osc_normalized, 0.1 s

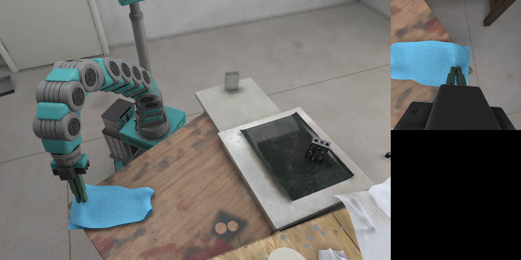R 227 -579 818, 15 -26 -95, -88 -48 0, 4. Camera 682 -770 1508, -30 60 -74, 90 43 -1

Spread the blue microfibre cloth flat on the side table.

[0.030, 0.012, 0.066, -0.036, -0.018, 0.000, 0.99]
